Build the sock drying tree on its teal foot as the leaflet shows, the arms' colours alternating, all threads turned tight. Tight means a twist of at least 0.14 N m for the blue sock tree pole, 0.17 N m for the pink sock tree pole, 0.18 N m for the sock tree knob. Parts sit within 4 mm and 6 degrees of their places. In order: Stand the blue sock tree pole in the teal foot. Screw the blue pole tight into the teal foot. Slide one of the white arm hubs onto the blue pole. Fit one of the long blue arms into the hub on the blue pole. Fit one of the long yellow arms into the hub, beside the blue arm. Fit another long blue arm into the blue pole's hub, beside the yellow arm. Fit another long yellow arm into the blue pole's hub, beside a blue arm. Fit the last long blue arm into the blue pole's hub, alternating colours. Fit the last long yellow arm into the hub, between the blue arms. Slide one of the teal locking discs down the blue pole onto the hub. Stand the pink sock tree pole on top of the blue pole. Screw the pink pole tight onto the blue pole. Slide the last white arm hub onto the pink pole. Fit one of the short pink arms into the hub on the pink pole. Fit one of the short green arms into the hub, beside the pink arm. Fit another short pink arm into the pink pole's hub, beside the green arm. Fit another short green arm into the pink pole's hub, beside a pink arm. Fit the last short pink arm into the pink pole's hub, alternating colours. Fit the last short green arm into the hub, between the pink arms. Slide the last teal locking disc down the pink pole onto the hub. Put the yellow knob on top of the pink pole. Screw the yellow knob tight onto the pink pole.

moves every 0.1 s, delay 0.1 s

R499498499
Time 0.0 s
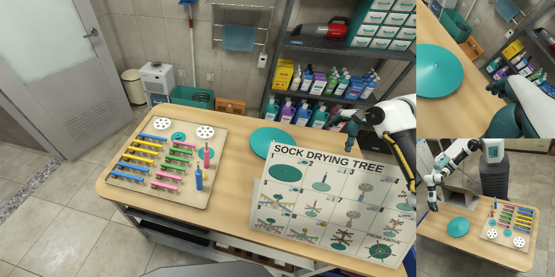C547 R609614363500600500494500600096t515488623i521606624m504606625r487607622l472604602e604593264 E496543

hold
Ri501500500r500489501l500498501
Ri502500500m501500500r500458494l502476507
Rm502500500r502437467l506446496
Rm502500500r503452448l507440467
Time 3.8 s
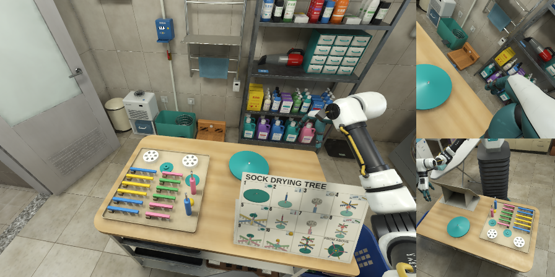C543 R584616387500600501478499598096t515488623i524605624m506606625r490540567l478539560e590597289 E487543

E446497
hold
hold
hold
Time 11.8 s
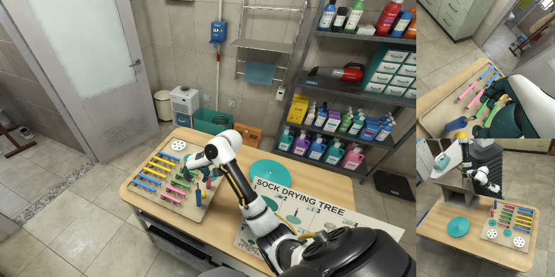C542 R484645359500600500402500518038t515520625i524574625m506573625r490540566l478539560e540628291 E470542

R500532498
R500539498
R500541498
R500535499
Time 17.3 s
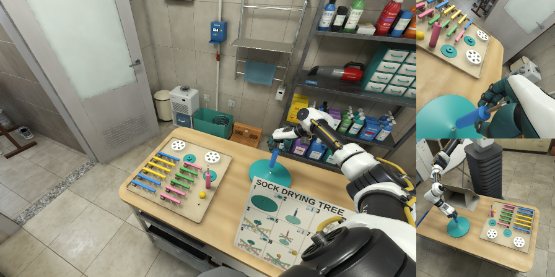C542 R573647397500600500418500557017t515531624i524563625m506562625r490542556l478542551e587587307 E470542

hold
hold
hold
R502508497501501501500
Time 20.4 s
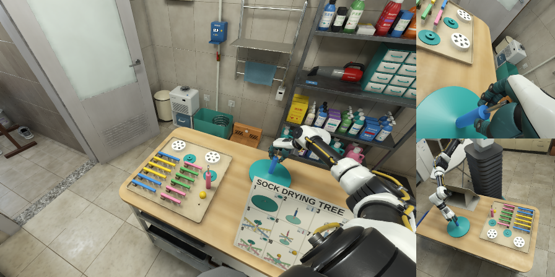C542 R575660397498600501441498580017t517531624i524564625m506562625r490543556l478542551e588592302 E470542

R499499498500532500500
R499499498501532500500
R500499499501533499500
R500499499501534499500
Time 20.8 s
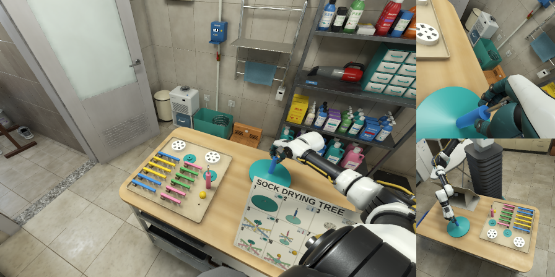C542 R575660397499600502478498598017t516531624i524563625m506562625r490543556l478542551e592593295 E470542

R500499499500536499500
R500499499500543500500
R500499499500548500500
R500498499501536499500
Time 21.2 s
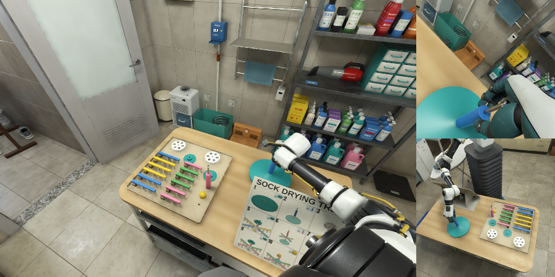C542 R575660397499600502529499596017t516531624i524563625m506562625r490543556l478542551e587602293 E470542

R500498499500518499500
hold
hold
R501498499
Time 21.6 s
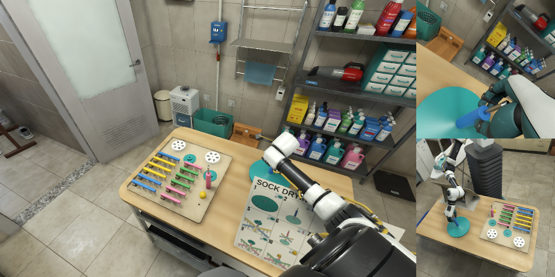C542 R575660396500600502551498586017t516531624i523563625m506562625r490543556l478542551e579609294 E470542

R501499500500498499500t500511497i499494498m500495498
R500499500499495500500t500501500i500499500m500499500
R499499501498485500500t500498500i500502500m500502500
R499499500498466500500t500497500i500504500m500504500
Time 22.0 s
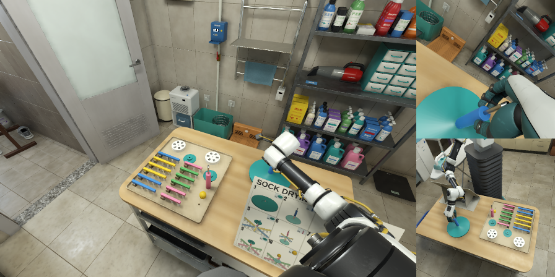C542 R575660397500600500545500590020t516528625i524564625m506563625r490543556l478542551e580608294 E470542

R499499500500454500500t500497500i500504500m500504500
R499497499501455500500i500502500m500503500
R498496499501460501500t500499500m500502500r500499502l500499501
R498497499500464501500t499499500r500498504l501498505
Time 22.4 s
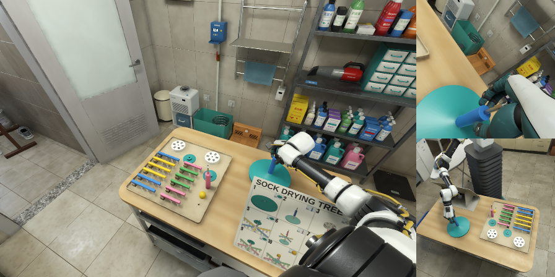C542 R574661397500600500496500600026t516526625i524567625m506567625r490543556l478542551e588599293 E470542

R498497500500465500500t499500500r500499503l500499503
R499497500500467500500i500501500m501501500r500499506l501499505
R499497500500468500500l500499504
R499498499500468501500r500499505
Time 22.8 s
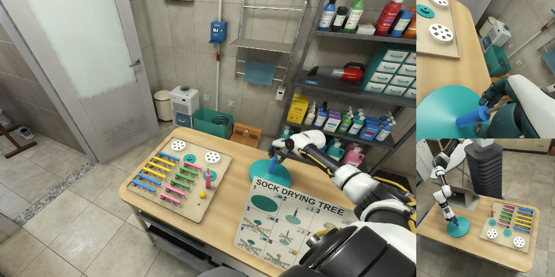C542 R575661397501600500453501588027t515526625i524568625m506568625r490541562l479540556e590593297 E470542

R498498499500469501500r500500502l500500502
R498497499501470501500r500500502
R498497499501471500500l501500501
R499498499500472500500
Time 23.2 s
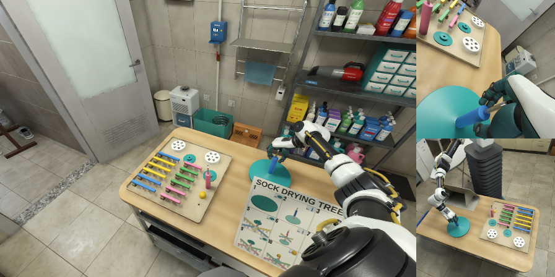C542 R575660397500600501419499559028t515526625i524568625m507568625r490540566l479540559e581594308 E470542

R498498498500480500500
R496498497500490500500
hold
hold
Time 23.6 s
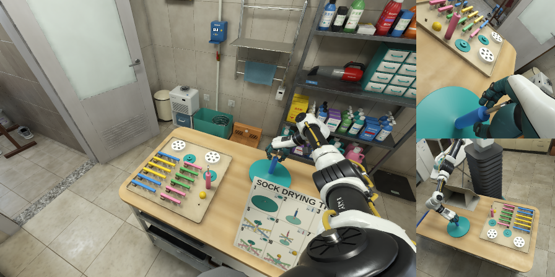C542 R574661397499600500410499543028t515526625i524568625m507568625r490540566l479539559e574593315 E470542

R500497497
Rt500506499i500496500m500495500
R499497497
R499497497500501500500t500505500i500496500m500495500
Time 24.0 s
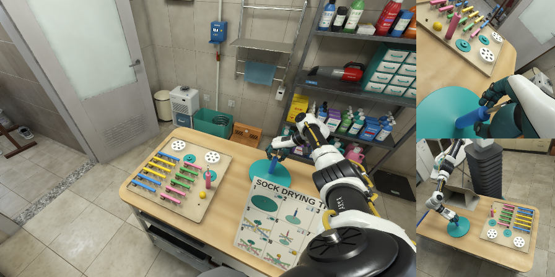C542 R574661397499600500410499543022t515528624i524565625m507565625r490540566l479539559e574593315 E470542

R499497497500502500500t500502500i500500499m500500499
R499497497500506500500t501509497i499497499m500497498r500500498l500500499
R500498497500513499500t502517494i499494498m499494497r500500497l500500497
R500498498500521499500t502519493i499492498m499493497
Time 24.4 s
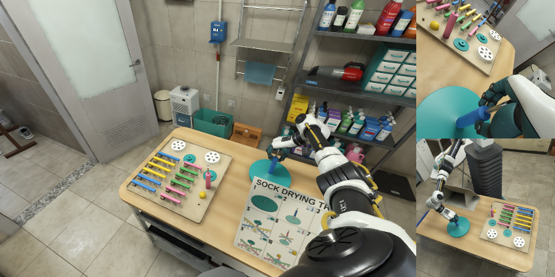C542 R575661397500600500412500548019t514530624i523564625m507564624r490540565l479540559e575593313 E470542

R499497498500528500500t503519494i499491498m499492497r500500497l501500497
R499497498500532500500t503519494i499490497m500491497r500500497
R499497498501534500500r500500497l500500498
R498497498501534500500r500500497l500500498
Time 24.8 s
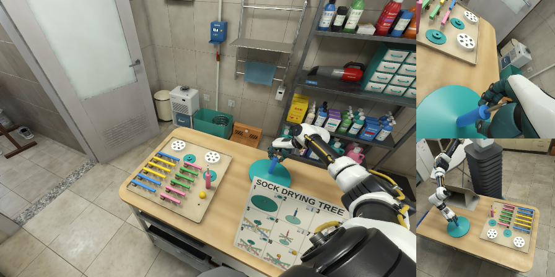C542 R575661396500600499435500576017t514532624i524564625m506563624r490540561l479540555e586593303 E470542

R498497498501533500500t503517494m500492497l500500498
R498497499500533500500t503516495i498492498m500493497r500501497l500501498
R498497499500534500500t503515495l500501498
R498497499500537500500m500493498
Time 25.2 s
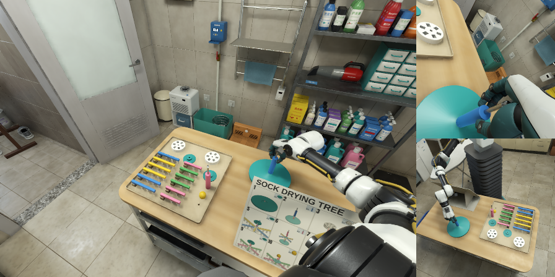C542 R574661396500600500474500596017t514531624i524564625m506563624r491541558l479540553e591593295 E470542

R499497499500539499500t503514496i499493498r499501499l500501499
R499497500500544499500m500493498r499501499
R499497500500548499500t503513496l500501499
R499497500500537499500t502513496m499494498r500501499
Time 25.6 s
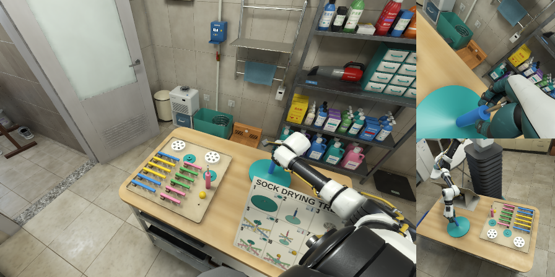C542 R574661396500600500526500596018t515531624i524564625m507563625r490542557l478541551e586602293 E470542

R499497500500520499500t502512496i499494498m499495498
Rt503512497r500501499
hold
hold
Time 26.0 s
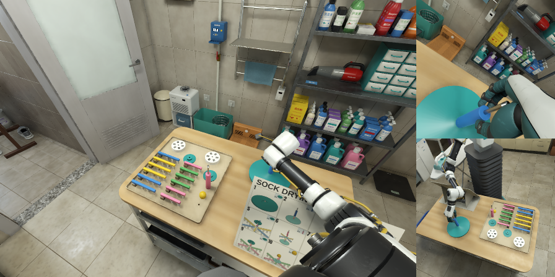C542 R574661396500600500550500587018t514530624i524564625m506563625r490543556l478542551e578609294 E470542

R499497499500497500500t502508498i499497499m500497499
R499497499500492500500t500501500i500499500m500499500
R499497499500475500500t500498500i500502500m500502500
R499497499500458500500t499497500i500503500m500504500
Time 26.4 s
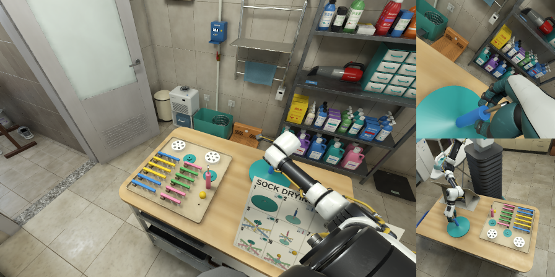C542 R574660396500600500543500590020t515529625i524565625m506563625r490543556l478542551e579608294 E470542

R500498499500453500500
R500498499500459500500i500501500
R500498499500464500500t500499500m500501500r500499502l500499501
R500498499500466501500t501499500m500501500r500498506l501498505
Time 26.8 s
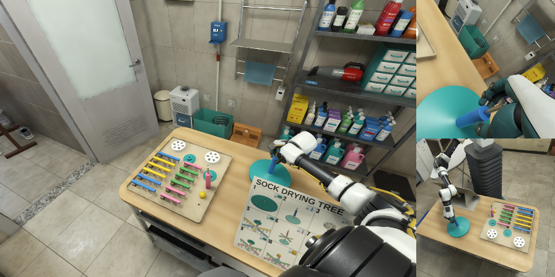C542 R574660396501600500483500598025t514527624i524567625m506567625r490542556l478542551e590595294 E470542

R499498499500467501500i500501500r500499504l500498504
R499498499500467500500r500499507l501499506
R499498499500467500500t500499500
R499497499500468500500r500499504l501500504
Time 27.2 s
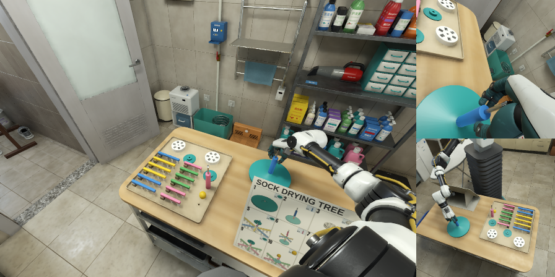C542 R575660397501600500442500582027t515526624i524568625m506568625r490540564l479539558e589592300 E470542

R498498499500470501500r500500502
R498498499500470500500
R499498499500470500500
R497498498500477500500
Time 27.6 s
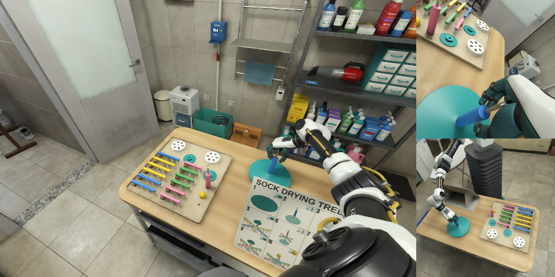C542 R575660397500600500415500553027t515526624i524568625m506568625r490540566l479540560e578593311 E470542

R496498497500488500500
hold
hold
hold
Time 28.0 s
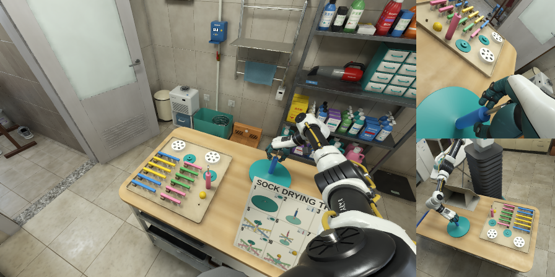C542 R574660397500600500410499543027t515526624i524568625m506568625r490540566l479540560e575593314 E470542

hold
Rt500501500m501499500
Rt500505500i500496500m501495500
R499498499
R499497499500502500500t500504500i500496500m500496500
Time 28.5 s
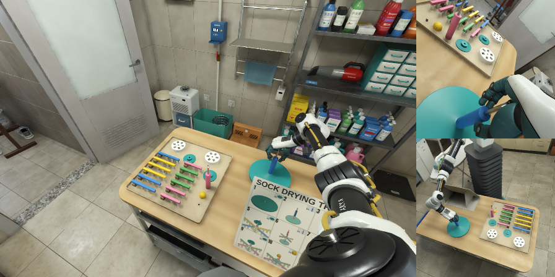C542 R574660397500600500410500543024t515527624i524567625m507566625r490540566l479540560e575593314 E470542

R499497498500504500500t500503499i499500500m499499499
R500498498500511500500t501509497i499498499m499497498r500500498l500500498
R500498498500518500500t501515495i499495498m500494497r500500497
R499498498500527500500t501514496r500500497l500500497
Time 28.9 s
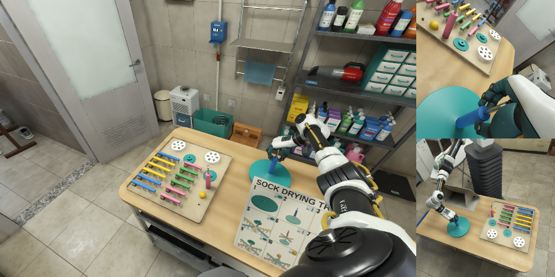C542 R575660397500600500413500549020t515529624i523565625m506563625r490540566l479540559e577593312 E470542

R499497498500532499500t501514496i499493498m500494498r500500497
R499497498501534500500t502515496m499493498r500500497l501501498
R498498498501533500500t502516495i499492498m499492497r500500497l501501498
R498498499501533500500t502517495r500500497l500501498
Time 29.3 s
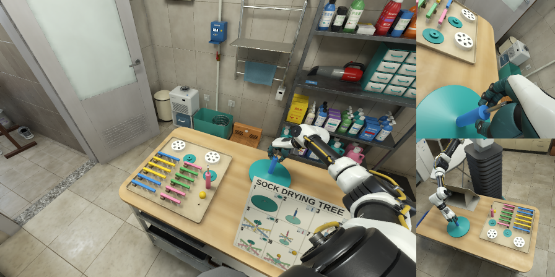C542 R575660397500600500438501578017t514531624i524564625m506563625r490540562l479540556e588592301 E470542

R498498499500533500500t502516495l500500498
R498498500500534501500i498492498r500501497l500500498
R498498500500535500500
R498498500501537500500t503515495m500494498l500501498
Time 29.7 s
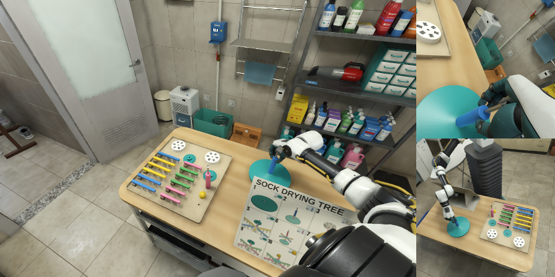C542 R574660397500600500482500598017t514531624i524564625m506562624r490541558l479541553e590596294 E470542

R498498500500541500500t503514496i499493498r499501499
R499498500500548500500
R498498500500543500500t502514496i499494498m500495498r500501499
R498498500500526499500t502513496r500502499
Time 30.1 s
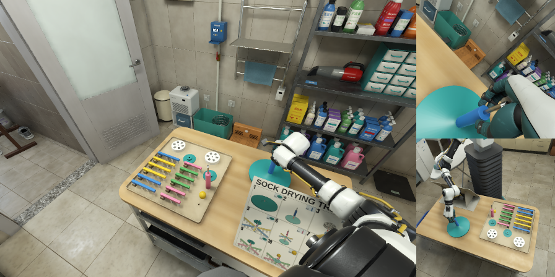C542 R574660397499600500529500596017t515531624i524564625m506562625r490542557l478542551e584604293 E470542

hold
hold
hold
R499498500500497500500t502507498i499497499m500498499
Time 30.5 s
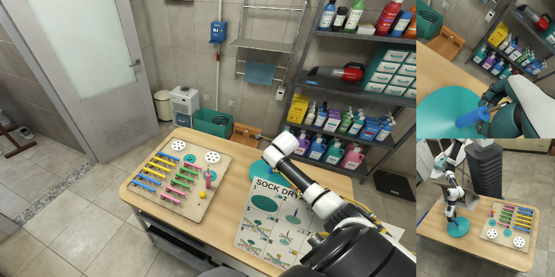C542 R574660397500600501550499587017t514530624i524564625m506562625r490543556l478542551e578609295 E470542

R499498500500491500500t499500500i500499500m500499500
R499498500499474500500t500498500i500502500m500502500
R499498499499458500500t500497500i500503500m500504500
R500498499500454500500i500503500m500503500
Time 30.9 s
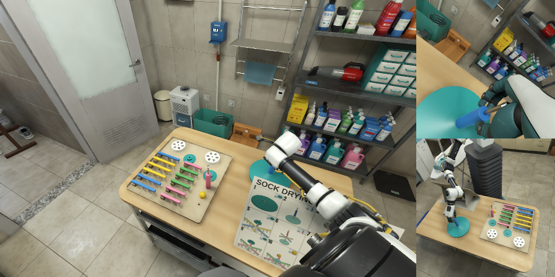C542 R574660397500600500537500593020t513528624i524564625m506563625r490543556l478542551e582606294 E470542

R500498499500459501500i500501500
R500498499500465501500t501499500m500502500r500500503l500499503
R500499499500466500500i500501500r500498506
R500498499500467500500m501501500r500496505l501497504
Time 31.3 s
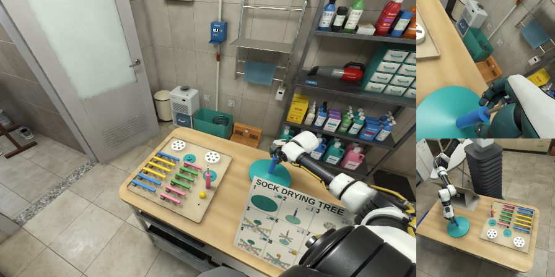C542 R574660397500600500482500598025t514526624i524567625m506566625r490543557l478541552e590595295 E470542

R499498499500468500500r500498505l501499504
R499498499500467500500m500501500r500501503l500499504
R498498499500468501500r500501503
R498497499500470501500r500500502l500500502
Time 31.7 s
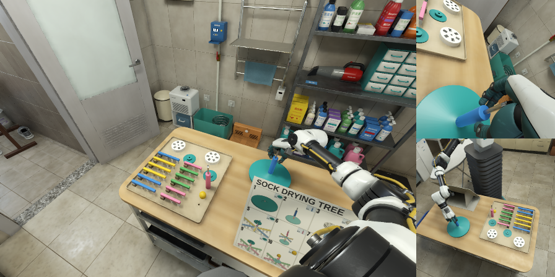C542 R575661397501600500443500582027t514526624i524568625m506568625r490541564l479539557e589592300 E470542

R498497499500471500500
R499498499500471499500r500499501
R498498498500476500500
R497498497
